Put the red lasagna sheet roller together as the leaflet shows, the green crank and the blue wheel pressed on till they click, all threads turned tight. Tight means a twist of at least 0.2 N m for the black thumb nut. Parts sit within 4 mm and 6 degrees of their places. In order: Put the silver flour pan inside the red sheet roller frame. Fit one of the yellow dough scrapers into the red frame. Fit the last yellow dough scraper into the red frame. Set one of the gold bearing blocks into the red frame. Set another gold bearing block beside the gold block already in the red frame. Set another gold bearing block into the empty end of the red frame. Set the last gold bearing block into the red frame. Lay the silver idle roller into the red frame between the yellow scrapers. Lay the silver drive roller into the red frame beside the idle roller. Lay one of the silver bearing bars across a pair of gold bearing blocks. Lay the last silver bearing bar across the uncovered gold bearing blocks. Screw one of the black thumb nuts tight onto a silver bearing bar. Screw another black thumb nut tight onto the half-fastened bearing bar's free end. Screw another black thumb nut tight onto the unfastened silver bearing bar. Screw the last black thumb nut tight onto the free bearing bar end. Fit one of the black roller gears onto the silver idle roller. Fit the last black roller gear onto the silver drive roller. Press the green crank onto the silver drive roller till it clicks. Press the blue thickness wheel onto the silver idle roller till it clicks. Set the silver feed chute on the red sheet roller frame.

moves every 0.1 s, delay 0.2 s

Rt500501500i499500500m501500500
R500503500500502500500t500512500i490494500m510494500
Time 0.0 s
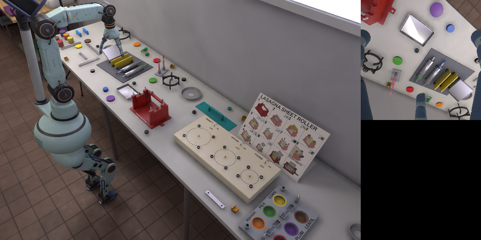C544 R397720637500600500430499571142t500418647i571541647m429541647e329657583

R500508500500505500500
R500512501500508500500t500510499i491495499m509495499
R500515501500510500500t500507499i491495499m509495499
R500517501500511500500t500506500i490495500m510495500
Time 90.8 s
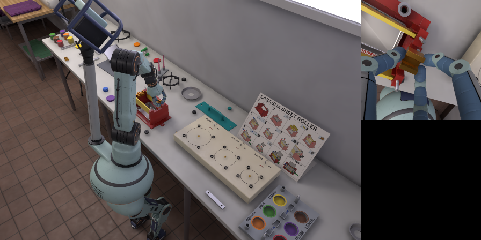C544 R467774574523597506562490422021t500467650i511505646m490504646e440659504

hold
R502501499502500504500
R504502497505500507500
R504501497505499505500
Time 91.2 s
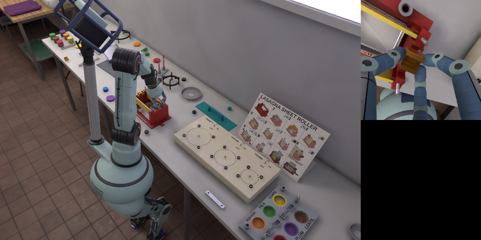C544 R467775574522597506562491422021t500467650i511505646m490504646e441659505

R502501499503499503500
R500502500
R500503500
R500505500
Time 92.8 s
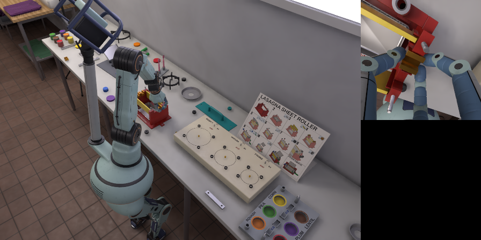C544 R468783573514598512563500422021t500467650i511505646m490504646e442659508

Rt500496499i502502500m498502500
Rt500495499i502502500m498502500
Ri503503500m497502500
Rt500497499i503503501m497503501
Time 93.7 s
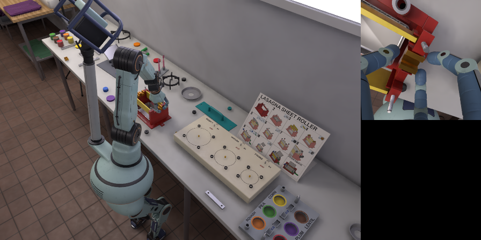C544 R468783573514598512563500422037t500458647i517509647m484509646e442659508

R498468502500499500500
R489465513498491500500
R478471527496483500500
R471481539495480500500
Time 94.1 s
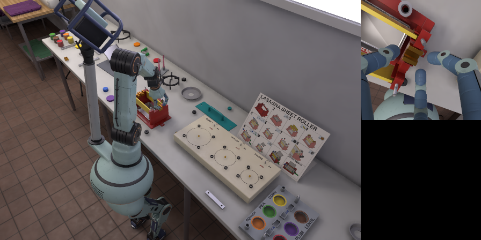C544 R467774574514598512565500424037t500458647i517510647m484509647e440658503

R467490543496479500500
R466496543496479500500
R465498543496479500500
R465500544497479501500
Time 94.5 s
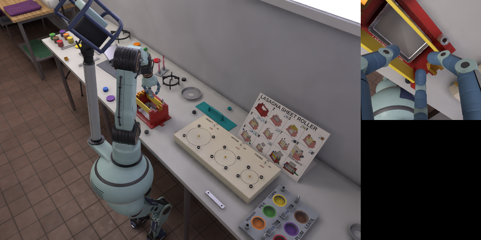C544 R454767591511599509585495447037t500458647i517510647m484509647e441659509

R465501544497478501500
R466501543497479501500
R466500542497479501500
R466500543498479501500
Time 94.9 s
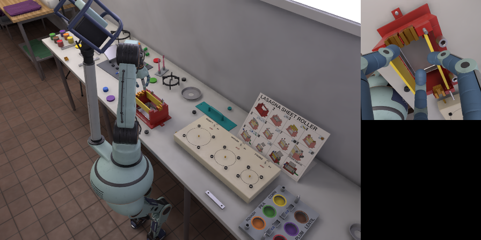C544 R439767610508599506597493477037t500458647i517510647m484509647e439664527

R466501543498479501500
R465501543498479501500
R466502543498480502500
R466504543498479502500
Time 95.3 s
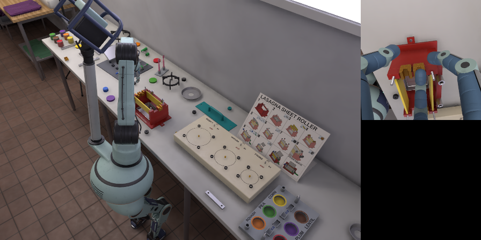C544 R424766629506600504599494510037t500458647i517510647m484509647e434673544

R466507542498479502500
R468512540499480502500
R472517536499481502500
R480522526500484501500
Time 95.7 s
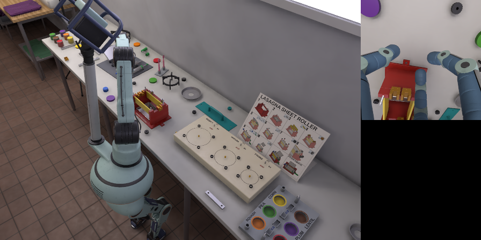C544 R409769648502600501591498541037t500458647i517510647m484509647e426688562

R489523515500488501500
R496513506
hold
R500500500501500500500
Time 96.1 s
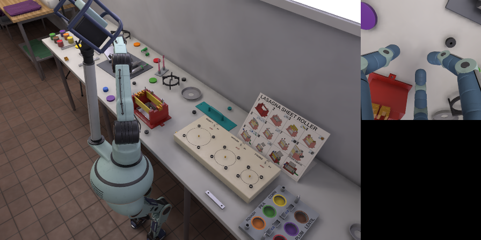C544 R401778657500600499580500559037t500458647i517510647m484509647e420704573

hold
hold
B500501500
B500503500
R500500500 B499505500
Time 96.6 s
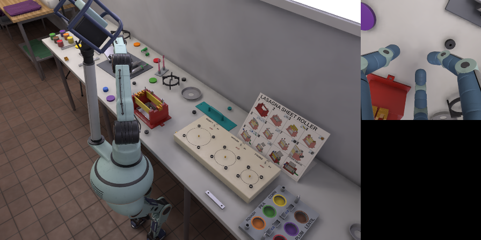C544 R401778657500600500580500560037t500458647i517510647m484509647e419705573

B499507500
B499510500
B499512500
B498513500
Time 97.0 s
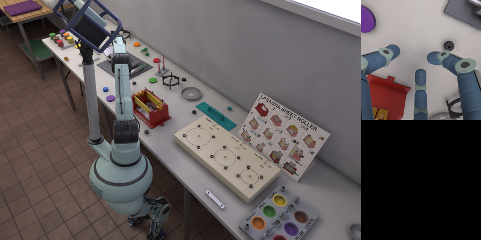C544 R400778659500600500580500560037t500458647i517510647m484509647e418704574

B498515500
B498518500
B498520500
B497522500
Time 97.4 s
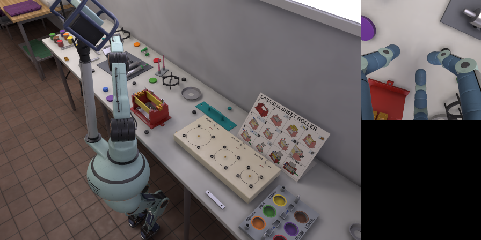C544 R395778662500600500580500560037t500458647i517510647m484509647e413704578

B497523501
B497525501
B497526500
B496528500
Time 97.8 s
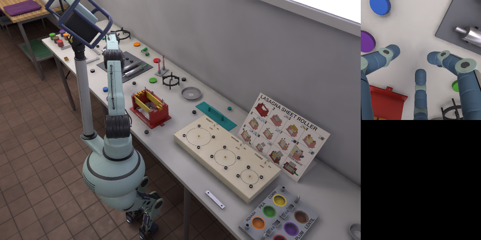C544 R388778668500600500580500560037t500458647i517510647m484509647e406704584

B496530500
B496531500
B496532500
B496533500
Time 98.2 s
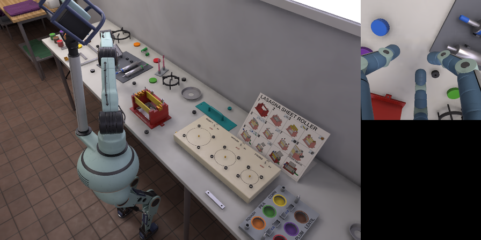C544 R378778676500600500580500560037t500458647i517510647m484509647e396704592

B496535501
B496536501
B496537500
B495537500
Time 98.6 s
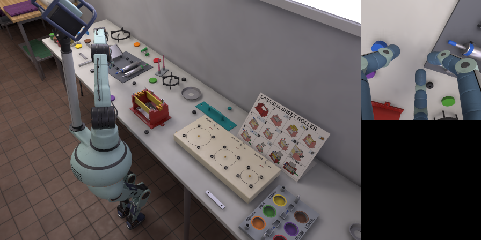C544 R367778685500600500580500560037t500458647i517510647m484509647e385704601

B495538500
B495539500
B495539500
B495539501
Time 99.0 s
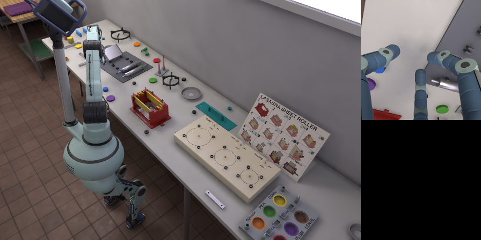C544 R353778695500600500580500560037t500458647i517510647m484509647e372704611

B495540501
B495540500
B496540500
B496540500
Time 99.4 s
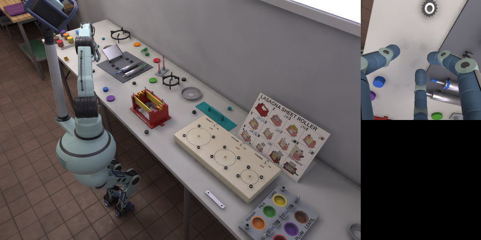C544 R339778706500600500580500560037t500458647i517510647m484509647e358704622

B495540501
B495540501
B495539500
B495539500
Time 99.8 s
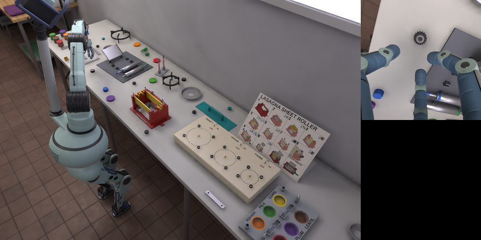C544 R326778717500600500580500560037t500458647i517510647m484509647e344704633

B495538500
B496537500
B496536500
B496535501
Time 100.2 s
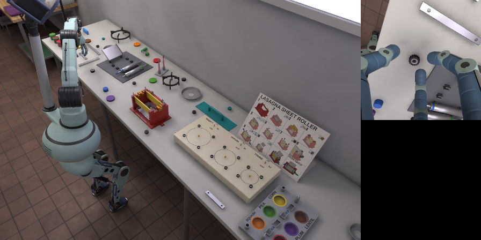C544 R312778728500600500580500560037t500458647i517510647m484509647e330704644

B496534501
B496534500
B496533500
B496531500
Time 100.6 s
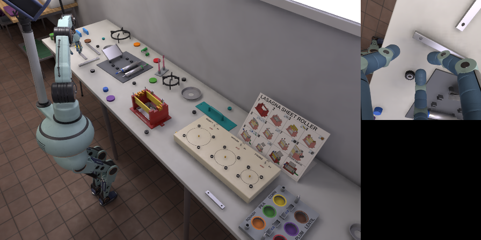C544 R299778738500600500580500560037t500458647i517510647m484509647e318704654

B496529500
B496528500
B497526500
B497525500
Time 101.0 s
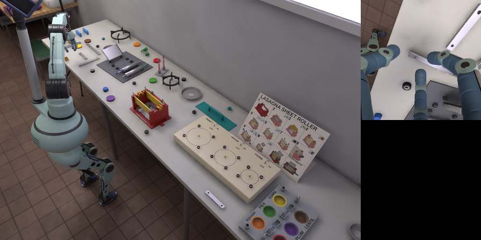C544 R288778746500600500580500560037t500458647i517510647m484509647e307705662

B497523501
B497521501
B498519500
B498517500
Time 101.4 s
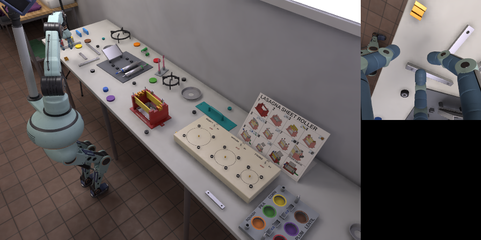C544 R279778753500600500580500560037t500458647i517510647m484509647e298704669

B498515500
B498513500
B499511500
B499509500
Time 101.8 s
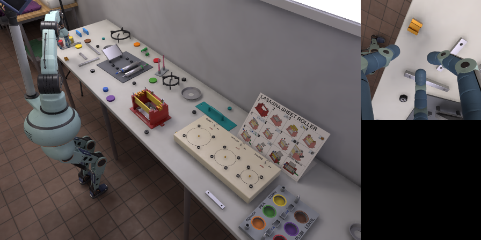C544 R273778758500600500580500560037t500458647i517510647m484509647e292704674

B499507500
B499505500
B500503500
hold
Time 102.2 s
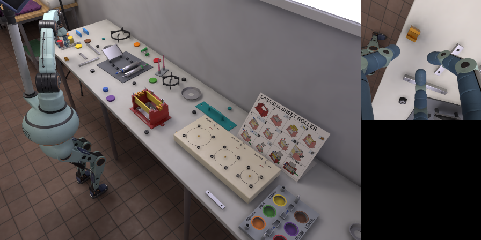C544 R270778761500600500580500560037t500458647i517510647m484509647e289704677

hold
hold
hold
hold
